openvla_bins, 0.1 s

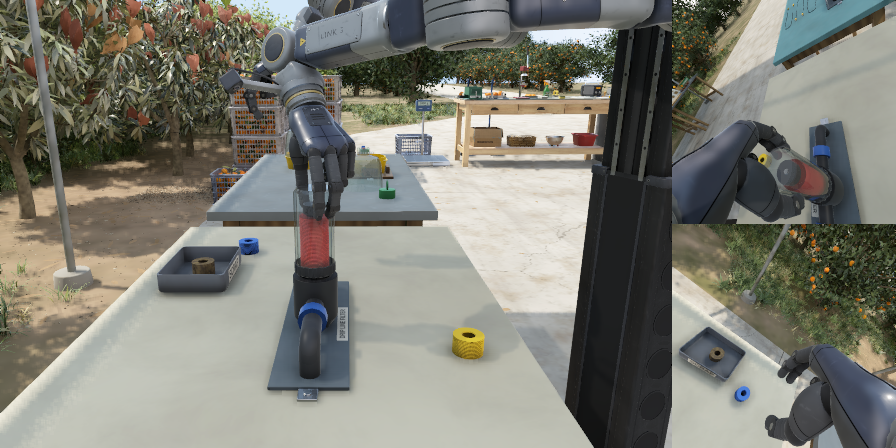R -122 -222 1052, 1 96 28, -100 0 3, 50, tips 15 14 124, 24 79 125, 6 80 125, -10 40 66, -21 40 59. L -31 -28 750, 1 96 27, -43 -24 87, 55, tips 15 -11 124, 24 -81 126, 6 -80 126, -10 -40 66, -22 -39 60. Base. Camera 369, -1 -96 -27

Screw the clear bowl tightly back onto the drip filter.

128 128 128 128 128 128 132 128 128 128 128 128 128 128 128 128 128 128 128 128 128 128 128 128 128 128 128 128 140 128 128 128 128 128 128 128 126 128 128 128 128 128 128 128 128 128 128
